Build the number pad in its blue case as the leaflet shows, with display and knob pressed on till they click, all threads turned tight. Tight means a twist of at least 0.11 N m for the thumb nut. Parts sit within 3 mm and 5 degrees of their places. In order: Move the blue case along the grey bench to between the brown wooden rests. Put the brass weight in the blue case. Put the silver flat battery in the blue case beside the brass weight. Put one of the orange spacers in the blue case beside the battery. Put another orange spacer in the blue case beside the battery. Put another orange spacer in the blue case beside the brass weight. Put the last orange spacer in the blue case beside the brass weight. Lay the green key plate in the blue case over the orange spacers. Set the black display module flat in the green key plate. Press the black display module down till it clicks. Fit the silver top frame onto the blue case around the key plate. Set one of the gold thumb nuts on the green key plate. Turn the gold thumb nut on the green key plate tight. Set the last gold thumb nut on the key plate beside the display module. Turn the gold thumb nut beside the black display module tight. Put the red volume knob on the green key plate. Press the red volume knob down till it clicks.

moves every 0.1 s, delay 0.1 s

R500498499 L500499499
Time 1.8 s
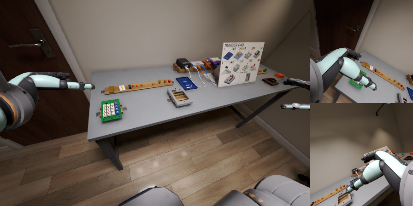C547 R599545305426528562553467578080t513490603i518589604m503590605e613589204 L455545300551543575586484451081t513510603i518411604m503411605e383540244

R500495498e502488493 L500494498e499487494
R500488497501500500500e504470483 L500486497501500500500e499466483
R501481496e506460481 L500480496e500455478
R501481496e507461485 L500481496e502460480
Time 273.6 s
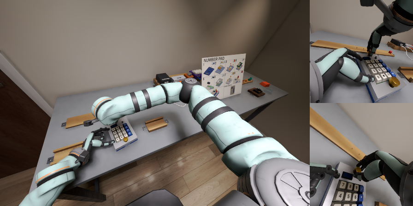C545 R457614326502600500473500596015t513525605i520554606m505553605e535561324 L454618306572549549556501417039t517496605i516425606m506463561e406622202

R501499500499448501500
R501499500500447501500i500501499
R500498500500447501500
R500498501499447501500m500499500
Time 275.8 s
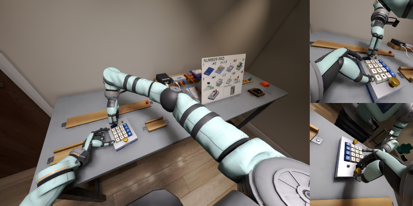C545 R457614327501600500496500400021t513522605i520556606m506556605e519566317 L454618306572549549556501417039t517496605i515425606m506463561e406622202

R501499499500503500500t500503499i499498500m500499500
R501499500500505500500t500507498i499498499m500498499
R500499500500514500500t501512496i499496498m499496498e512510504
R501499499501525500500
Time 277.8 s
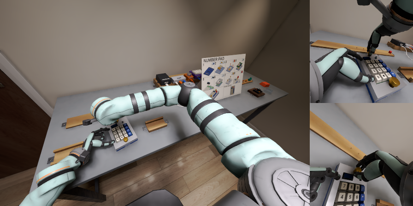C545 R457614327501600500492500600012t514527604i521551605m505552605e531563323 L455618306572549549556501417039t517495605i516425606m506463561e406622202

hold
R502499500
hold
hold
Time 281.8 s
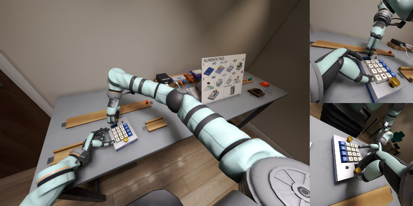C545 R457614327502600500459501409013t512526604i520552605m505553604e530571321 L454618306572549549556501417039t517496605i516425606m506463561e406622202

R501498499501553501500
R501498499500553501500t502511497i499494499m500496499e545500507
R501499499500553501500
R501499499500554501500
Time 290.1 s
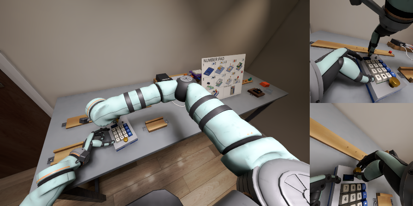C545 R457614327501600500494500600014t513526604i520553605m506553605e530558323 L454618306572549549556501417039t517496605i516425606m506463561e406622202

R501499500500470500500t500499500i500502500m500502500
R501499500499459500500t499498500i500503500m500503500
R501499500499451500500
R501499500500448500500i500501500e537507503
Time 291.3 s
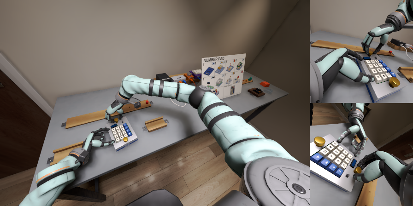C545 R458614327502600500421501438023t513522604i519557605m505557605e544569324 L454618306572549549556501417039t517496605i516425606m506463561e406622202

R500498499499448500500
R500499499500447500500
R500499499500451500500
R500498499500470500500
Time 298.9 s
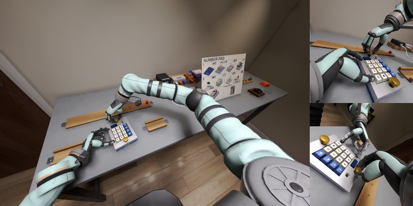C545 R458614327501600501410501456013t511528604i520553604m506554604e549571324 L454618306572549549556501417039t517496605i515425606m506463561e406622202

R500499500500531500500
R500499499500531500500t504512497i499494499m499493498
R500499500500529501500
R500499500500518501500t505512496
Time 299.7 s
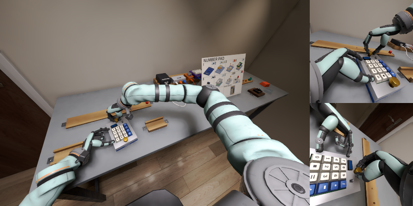C545 R458614327500600500401500511011t510529603i520552604m505553604e554567325 L454618306572549549556501417039t517495605i515425606m506463561e406622202

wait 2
R499499500500513500500
R499499501500525499500
R499499501500528499500
R499499501501527500500
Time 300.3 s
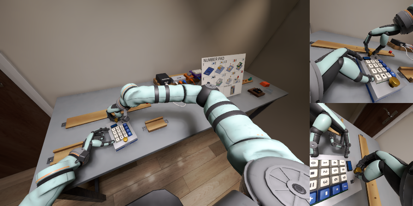C545 R457614327501600500406501534011t510528603i521551604m505552604e552565325 L454618306572549549556501417039t517495605i515425606m506463561e405622202

R500499500501517501500t509518494
hold
hold
Rt511518493i497491497
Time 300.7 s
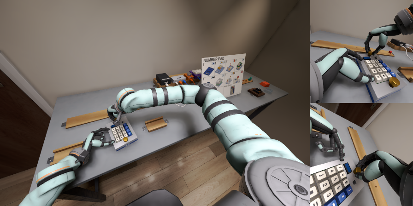C545 R457614327500600500415500552011t509528603i521551604m505552604e551565325 L454618306572549549556501417039t517495605i515425606m506463561e405622202

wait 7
Rt511519492m500494497
hold
hold
hold
hold
hold
Rt511519492
Rt511518493
Rt505509498i499495499m500497499
R499498499500501499500t499500500i500501500m500501500
Rt499499500
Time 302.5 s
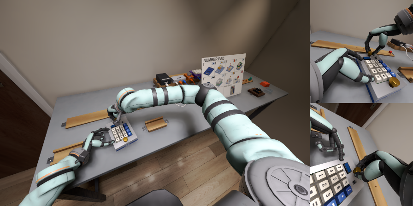C545 R457614327500600500415500552012t512528604i520552605m505551604e551565325 L454618306572549549556501417039t517495605i515425606m506463561e405622202

Rt500499500i500502500m500502500
R501494501t501499500i500502500m500502500
R503486502500501500500t501498500i500503500m500504500
R512487512500505500500t501493500i500506500m500506501
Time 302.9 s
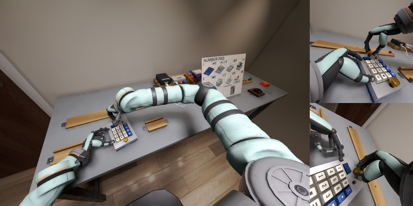C545 R458612327501600500415501553017t511525604i520555605m505554604e551563325 L454618306572549549556501417039t517495605i515425606m506463561e406622202

R525494528500511500500t501493500m500506501
R534500537500515500500
R537502540500517500500t501497500i500502500
R537503541500517500500m500501500
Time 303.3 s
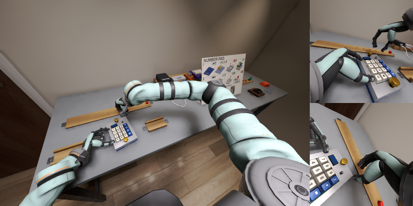C545 R469610340501600500426500567029t512518604i520560605m505560605e562561325 L454618306572549549556501417039t517495605i515425606m506463561e406622202

R537502541500517500500m500501500
R537502540501517499500
R536502540501517499500
R530502534501514500500
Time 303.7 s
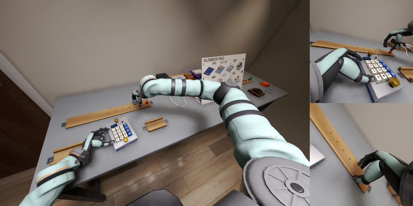C545 R483612356501600500443501582031t512518604i520561605m505561605e570561323 L454618306572549549556501417039t517495605i515425606m506463561e405622202

R522501525501510500500
R514500516500507500500
R508500508500504500500
R504499504500502500500
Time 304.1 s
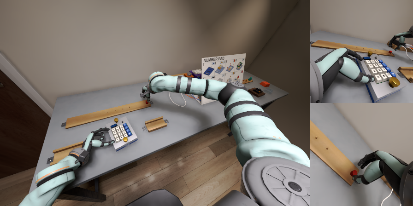C545 R494613368501600500458500591031t512518604i520561605m505561605e574560322 L454618306572549549556501417039t517495605i515425606m506463561e405622202

R502499502
R501499501501501500500
hold
hold
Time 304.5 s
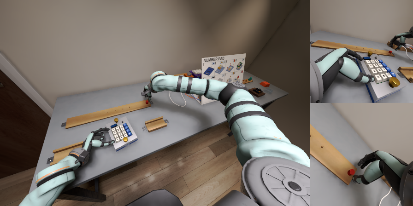C545 R495613369500600500460500592031t512518604i520561605m505561605e574560322 L454618306572549549556501417039t517495605i515425606m506463561e405622202

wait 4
R499499499
hold
hold
hold
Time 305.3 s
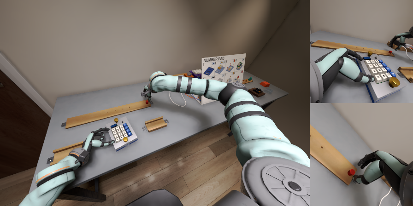C545 R495613369500600501460500592031t512518604i520561605m505561605e574561322 L454618306572549549556501417039t517495605i515425606m506463561e405622202

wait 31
R500500499
R499507499499500500500
R498513500
R499513500
R500511500
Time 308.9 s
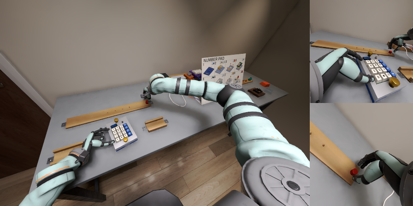C545 R494618369501600500460501592031t512518604i520561605m505561605e573563322 L454618306572549549556501417039t517496605i515425606m506463561e406622202

R500507499
R500503499
hold
hold
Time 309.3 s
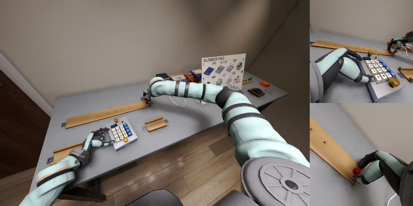C545 R494620369500600500460501592031t512518604i520561605m505561605e573564322 L454618306572549549556501417039t517496605i515425606m506463561e405622202

R500499500
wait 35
Rt501501500m500499500
Rt501506500i500494500m500494500
Rt500511500i500489500m500489500
Rt500503500i500499500m500499500
Rt500499500i500499500m500499500
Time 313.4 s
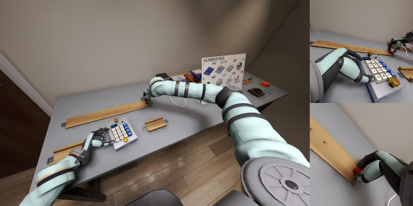C545 R494620369500600500460501592017t513524604i520554605m505554605e573565322 L454618306572549549556501417039t517496605i515425606m506463561e405622202

Rt500502500i500496500m500496500
Ri500495500m500495500
Ri500495500m500495500
Rt500501500i500499500m500499500
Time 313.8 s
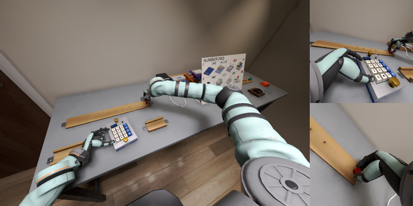C545 R494620369500600500460501592015t513525604i520552606m505552605e573565322 L454618306572549549556501417039t517496605i515425606m506463561e405622202

Rt500503499i500498499m500499499
hold
R500496499t501505499i499497499m500498499
R500491499
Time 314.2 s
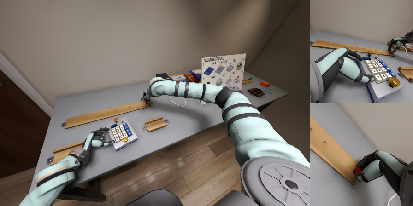C545 R494620369501600500460501592014t513525604i520552605m505551605e573565322 L454618306572549549556501417039t517496605i515425606m506463561e405622202

R497488496
R494488491500502500500t500504499
R487490481500505500500
R478492469500507500500
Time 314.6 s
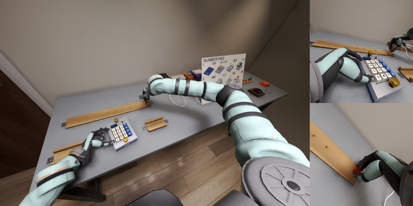C545 R491615365500600500463500593014t513525604i520552605m505551605e571562323 L454618306572549549556501417039t517495605i515425606m506463561e405622202

R473493462500508500500
R472493459500508500500
R473492460500508500500
R473492460499508500500e464493505
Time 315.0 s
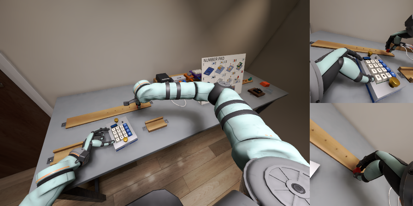C545 R481613350500600500473500596014t513525604i520552605m505551605e564562324 L454618306572549549556501417039t517496605i515425606m506463561e406622202

R472493460499509499500
R473493460500509499500
R477493466500507500500
R483495474499505500500
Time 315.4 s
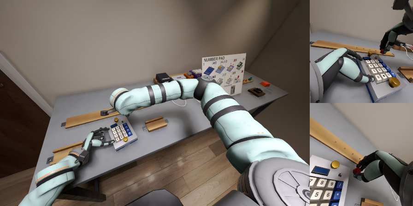C545 R468609331501600500487500599014t513525604i520552605m505551605e544557325 L455618306572549549556501417039t517496605i515425606m506463561e406622202

R489498484499504500500
R495502492
R499503497
R501502499
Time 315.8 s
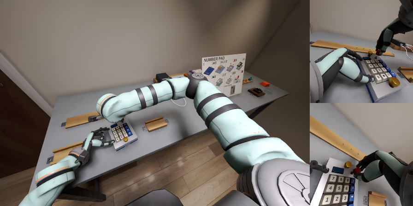C545 R465610326501600499490501600014t513525604i520552605m505551605e538556325 L454618306572549549556501417039t517496605i515425606m506463561e406622202

R500501500
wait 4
R501499500
hold
R501499500
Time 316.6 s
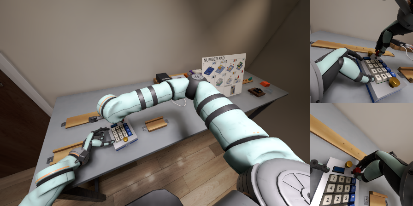C545 R465611326501600499490501600014t513525604i520552605m505551605e538557325 L454618306572549549556501417039t517496605i515425606m506463561e406622202

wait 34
R500501500
R500504500501500501500
R500505500
R500505500
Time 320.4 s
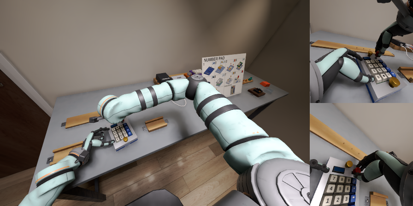C545 R465612327500600500490500600014t513525604i520552605m505551605e538558325 L454618306572549549556501417039t517496605i515425606m506463561e406622202

R500504500
hold
R501500499
hold
